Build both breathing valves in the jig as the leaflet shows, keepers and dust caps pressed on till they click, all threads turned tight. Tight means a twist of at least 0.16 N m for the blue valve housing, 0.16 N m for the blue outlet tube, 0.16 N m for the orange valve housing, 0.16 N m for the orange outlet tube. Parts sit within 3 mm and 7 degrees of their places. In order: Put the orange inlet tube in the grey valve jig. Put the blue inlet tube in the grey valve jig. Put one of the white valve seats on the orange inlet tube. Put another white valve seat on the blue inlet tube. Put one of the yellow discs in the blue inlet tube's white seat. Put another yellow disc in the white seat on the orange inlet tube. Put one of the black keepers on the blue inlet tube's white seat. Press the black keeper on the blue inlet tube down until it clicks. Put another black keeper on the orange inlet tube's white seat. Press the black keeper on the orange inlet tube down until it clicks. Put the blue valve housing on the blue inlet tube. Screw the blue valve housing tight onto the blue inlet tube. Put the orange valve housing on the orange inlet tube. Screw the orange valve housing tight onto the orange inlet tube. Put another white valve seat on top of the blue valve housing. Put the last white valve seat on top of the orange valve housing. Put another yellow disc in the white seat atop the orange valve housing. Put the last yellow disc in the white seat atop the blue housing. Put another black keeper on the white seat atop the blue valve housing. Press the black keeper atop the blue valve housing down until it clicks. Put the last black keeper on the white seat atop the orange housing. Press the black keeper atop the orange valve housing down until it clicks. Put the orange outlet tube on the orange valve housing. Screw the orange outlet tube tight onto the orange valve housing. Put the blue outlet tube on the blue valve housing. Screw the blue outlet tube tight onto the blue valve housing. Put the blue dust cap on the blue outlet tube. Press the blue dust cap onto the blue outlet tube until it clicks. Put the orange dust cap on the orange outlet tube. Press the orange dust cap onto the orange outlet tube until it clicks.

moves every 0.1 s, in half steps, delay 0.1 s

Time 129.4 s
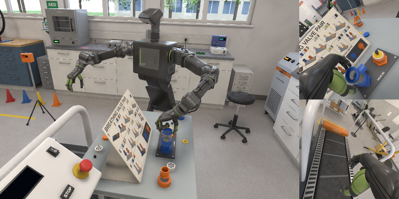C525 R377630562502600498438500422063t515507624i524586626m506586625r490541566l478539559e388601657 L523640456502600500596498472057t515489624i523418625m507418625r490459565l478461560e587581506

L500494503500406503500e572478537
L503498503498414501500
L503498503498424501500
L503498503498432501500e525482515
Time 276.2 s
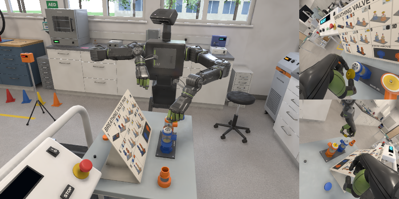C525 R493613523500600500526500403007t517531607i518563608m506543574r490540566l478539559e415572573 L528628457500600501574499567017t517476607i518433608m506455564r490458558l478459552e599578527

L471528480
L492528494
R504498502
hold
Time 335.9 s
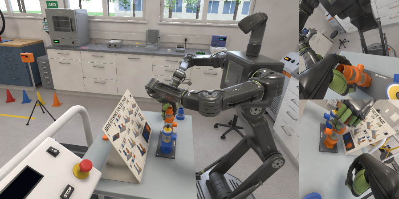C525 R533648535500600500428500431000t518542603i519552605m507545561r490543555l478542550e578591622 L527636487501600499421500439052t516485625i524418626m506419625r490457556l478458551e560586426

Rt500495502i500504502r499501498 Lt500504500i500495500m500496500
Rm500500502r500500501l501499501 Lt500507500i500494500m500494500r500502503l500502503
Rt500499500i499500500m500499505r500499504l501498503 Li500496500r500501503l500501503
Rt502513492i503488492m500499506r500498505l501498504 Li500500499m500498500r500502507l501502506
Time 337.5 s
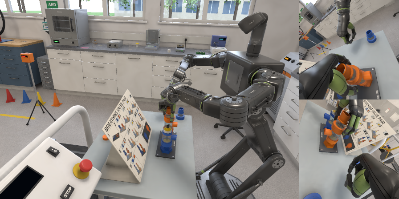C525 R533648535500600500428500431000t518540603i520553606m507544564r490542557l478541552e578591622 L527636487500600498542499409065t515493625i524413626m506413625r490460566l479461560e574581400

Rt504523482i505479482m499500500r499500500l501500500 L504498499500422500500
Rt504519486i505483486m500500497r500501497l500501498 L503500500500420500500
Rt503515489i504486489 L501498502500416503500
Rt502511493i503490493m500500497l500501498 L501496502500408503500
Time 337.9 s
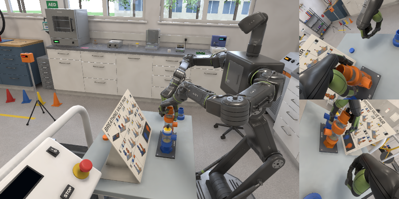C525 R533648535500600500428500431000t518542603i519552605m507544563r490543556l478542551e578591622 L528637487501600499586499449065t515493625i524414626m506413625r490460566l479461560e573582402

Rt501506496i502494496m500501497r500501498l500501498 L501496502500398503500
Rt500502498i501498498r499501498 L500498500500392503500
Rt500497501i500502501m500501497r499501498l500501498 L500498500498392501500t500498500i500501500m500502500
Rt499495501i497504502m500501501r500501500l500500501 L503500500498390501500t500497500e455506596
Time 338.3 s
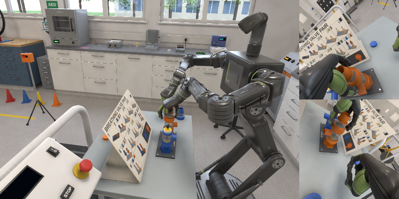C525 R533648535500600500428500431000t518541603i521552605m507545560r490544554l478543549e578591622 L527636487500600500597500524064t515493624i524414626m506414625r490460566l479461560e564587417

Rt500496502m500500504r500499503l501499503 L503500500498390501500t501490500i499504500m500505500r500500498l500499498e456468598
Rt501505497i501495497m500499506r500498504l501498504 L502496499497424500500t501482499i499508500m500508499r500500497l501500497e470460568
Rt503517490i504484489m500499505r500498504l501498503 L502496496497468500500t501481497i499510499m500509498r500500497l501500497
Rt504525481i505477481m500499502r500500501l501499501 Lt500505500i500499500m500499500r500500502l500500501
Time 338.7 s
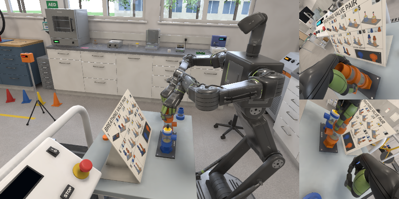C525 R533648535500600500428500431000t518541603i520552605m507544565r490542558l478541553e578592622 L527637488500600500570501571052t515484624i523418626m506418625r490460563l479461557e558582430

Rt504520486i504482486m500501497r500501498l500501498 Lt500507500r500500502l500500502
Rt503516489i504485489m500500497l500501498 Lt500507500
R502498499t502512492i503489492m500500497r500501498l500501498 Lr500500501l500500501
Rt502508495i502493495m500501497r500501498l500501498 Lt501500500
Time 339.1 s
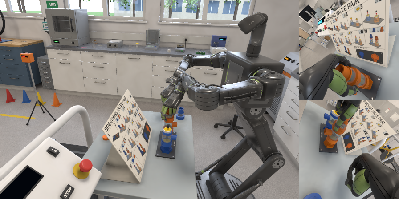C525 R533648535500600500428500431000t517542603i519552606m507545563r490543556l478542551e578592622 L527637487500600500570501571060t515491624i523416626m506417625r490460565l479461559e558582430

Rt501503498i502497498m500501497r500501498
Rt500498501i500502501r500501498l500501498 Lt500498500
Rt500496502i500504502m500500501l500501500 L504498499t500495500i500504500m500505500
Rt500496501m500499504r500499502l501499502 L506498498502498499500t500495500e500494500
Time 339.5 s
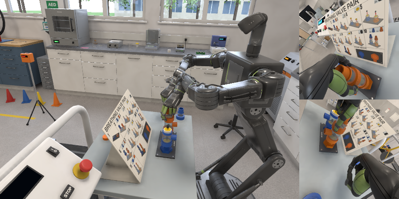C525 R533648535500600500428500431000t517540604i520554607m507546560r490544554l478543549e578592622 L528637487500600499570501571058t515490624i523417626m506417625r490460566l479461560e558582430

Rt500502499i500498499m500499506r500498504l501498504 L509500498t500495500i500504500m500505500e498486501
Rt502514491i503486491m500499505r500498505l501498504 Lt500501500i500505500m501500500e498488501
Rt504524483i505478482m500500502r500499502 L504500499500522500500
Rm500500498r500501499l500501499 L502498499500564500500t500496500i500501500m500502500
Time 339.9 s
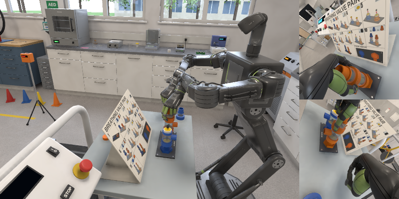C525 R533648535500600500428500431000t518541603i519552606m507544566r490542559l478541553e578592622 L528637488500600500574500567054t515490624i524421626m507420625r490460566l479461560e558580429

Rt503518488i504484488r500501497l500501498 L502498496502596499500t500486499i500504499m499506499r500499498l500500498
Rt503513491i504488491m500500497 L503498495502608499500t501479497i499508499m499510498r500500497l501500497e539476412
Rt502509494i503491494m500500497r499501498l500501498 L502498496502608499500t500478497i499510499m500510498
Rt501504497i502496497r499501498l500501498 L500498497502608499500t500478496i499511498m500511497r500500497l501499497
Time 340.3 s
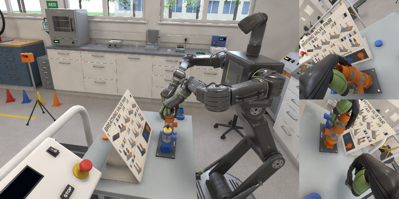C525 R533648535500600500428500431000t517542604i519552606m507545562r490543556l478542551e578591622 L528637487501600499600499498051t516487624i523421626m506421625r490460564l479461557e565575411

Rt500499500i501500500m500501497r500501498e497500497 L499500498502604499500r500500497e545484435
Rt500496501i500503501m500501499r500501498 L499500498502592499500r500500497l500500498
Rt500496501m500500502r500500501l501499502 L499498498503580500500t499479497r500500497l500500498
Rm500499505r500498503l501498503 L499498498503574500500
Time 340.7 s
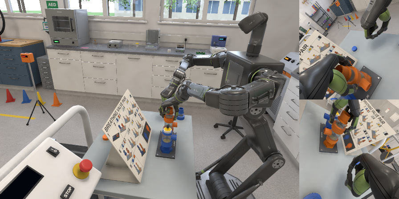C525 R533648535500600500428500431000t517539604i520554607m507545561r490544554l478542550e578591622 L528637487500600499574499433050t516487624i524422625m506421625r490460560l479461554e573572401

Rt502510494i502490494m500499506r500498505l501498504 L499498498502568499500i499510499r500499497l500499498
Rt503521486i504481486r500499503 L499498498502566499500
Rt504524482i506479482m499500500r500501500l501500500 L498498501502568499500e492538509
Rt503520486i505483486m500500497r500501497l500501498 L498498501502574499500t498478496m500510498r499499498l500499498e487568519
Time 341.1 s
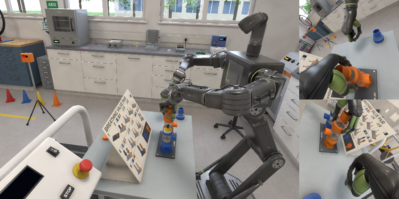C525 R533648535500600500428500431000t518542603i519552605m507544566r490542559l479540553e578591622 L528637487500600499532499405051t516487624i524422625m506422625r490459558l479460553e573574401

Rt503515489i504486489 L501498502502578499500e483576530
Rt502511492i503490492m500500497r500501498l500501498 L501500502500588500500
Rt501506495i502494495m500501497r500501498l500501498 L501500502500600500500
Rt500502498i501498498r500501498 L501498502502608499500r500499499
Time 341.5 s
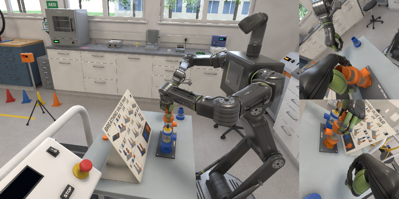C525 R533648535500600500428500431000t518542603i520552605m506544562r490543556l478542550e578591622 L527637487500600500467500405050t516487624i524422625m506421625r490458557l478459551e567586411

Rt499497501i499502501m500501497r499501498l500501498 L501498502502610499500t499480497
Rt499495502i497504503m500501500r499500500l500500501 L501498502500580500500t499490499i500505499m500505499
Ri499503502m500499503r500499502l501499503 L503498500498536501500t500501500i500499500m500499500r500501500e485490535
Rt501504498i501496498m500499506r500498504l501498504 L504498499498510501500t500502500i500498500m500498500
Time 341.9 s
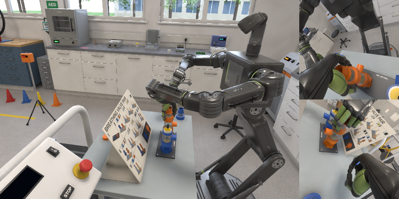C525 R533648535500600500428500431000t517538605i520555607m506545561r490543555l478542550e578591622 L527637488500600500422500438052t516488624i524421625m506421625r490458556l478459551e560586425

Rt503517490i503485489m500499505r500498504 Lt500504500i500496500m500496500
Rt505525481i505478481m500500502r500499502 Lt499506500i500493500m500493500r500501502l500501501
Rt503521485i504482485m500501498r500501498l500501499 Lt499505500m500495500r500501504l501502505
Rt503516489i504485489m500500497l500501498 Lt499502500i499497500l500501504
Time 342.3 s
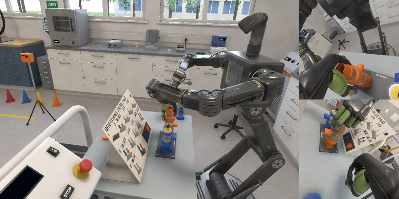C525 R533648535500600500428500431000t517542603i519552605m507545565r490542558l478541553e578591622 L528637488500600500421500439064t516493625i524414625m506414625r490459558l478460552e560586425

Rt502512492i503489492m500500497 Lr500500506l500501503
Rt502507495i503492495m500501497r500501498l500501498 Ll500500502
Rt501503498i502497498m500501497r500501498l500501498 L503496497r500500504
Rt501498500i501501500r500501498 L502498496500472500500l501500502
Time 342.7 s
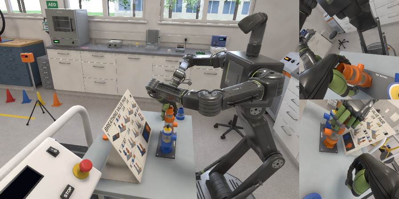C525 R533648535500600500428500431000t517542603i519552606m507546561r490543555l478542550e578591622 L528637488500600500421500439065t515493624i523413625m506414625r490460564l478461556e560586425

Rt500496502i500504502m500501500 L502498496500428500500r500500502
Rm500499503r500499502l501499502 L502500496500400500500l500500502e541502415
Rt500503498i500497498m500498506r500498504l501498504 L503498495501392502500l500500502
Rt502515489i503485489r500498504 L503498497501398502500
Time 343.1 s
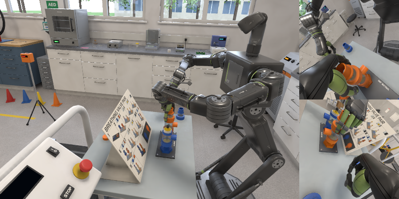C525 R533648535500600500428500431000t518539605i520555607m507545563r490543556l478541551e578591622 L527637487500600499475499403065t515493624i523413625m506414625r490460566l478461558e568586409

Rt504524481i505478481m500500502r500500502 L503496500501410502500e534468447
Rt504520485i505482485m500501498r500501498l500501499 L503496500500420500500
Rt503516489i504485489m500500497l500501498 L504498499500426500500
Rt502512492i503489492m500500497 L504500499500428500500e508468488
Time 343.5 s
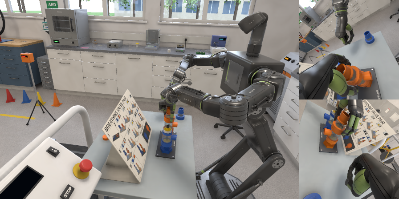C525 R533648535500600500428500431000t517542603i519552605m507545564r490543557l478541552e578591622 L527637487500600499536499407065t515493624i523413625m506414625r490460566l478461559e574579400

Rt502507495i502493495m500501497r500501498l500501498 L504498499500428500500
Rt501503498i502497498m500501497r500501498l500501498 L504496499500428500500
Rt501498501i501501501r499501498 L504500499500424500500
Rt500495502i500504502m500501500 L502498499498420501500e479508525
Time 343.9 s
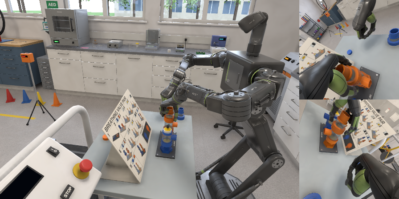C525 R533648535500600500428500431000t518541603i521552605m507545560r490544555l478542549e578591622 L528637487501600500580499439065t515493624i523413625m506414625r490460566l478461559e573577400

Rm500500503r500499502l501499502 L500496500498410501500
Rt500502499i500498499m500499506r500498504l501498504 L501496502498398501500
Rt502515491i503486491r500498504 L503496500500392503500
Rt504524483i505478483 L503498500498390501500t500496500i500503500m500503500e453518590
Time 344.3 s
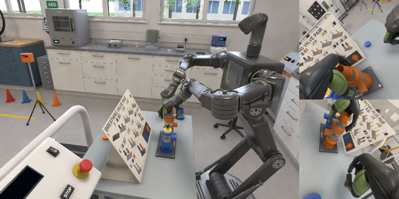C525 R533648535500600500428500431000t518541603i520552605m507545565r490542558l478541553e578591622 L528637487500600501600500508065t515493624i523413625m506414625r490460566l478461559e565581412

Rt504521484m500500498r500501499l500501499 L503498500498390501500t500495500e456504595
Rt503517488i504484488r500501497l500501498 L504498502497396500500t500497500e462480596
Rt502513491i503488491m500500497 L504498499497432500500t500494500i500504500m500503500r500500499e477474563
Rt502509494i503492494m500501497r500501498l500501498 L503496497497474500500t499500500i501501500m499500500r500501500
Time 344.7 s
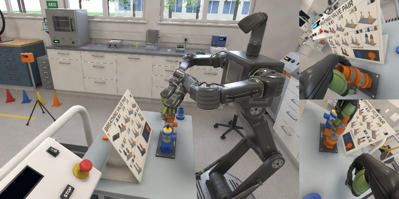C525 R533648535500600500428500431000t518542603i519552606m507545563r490543556l478541551e578591622 L528637488500600500571500570057t515489625i523417625m506417625r490460566l478461559e558579430

Rt501504497i502496497r500501498l500501498 Lt500501500m500499500r500501500
Rt500499500i501500500m500501497r500501498 Li500499500m500499500r500500501
Rt500496502i500504502m500501499r500501498l500501499 Lt500501500
Rm500499502r500500501l501499502
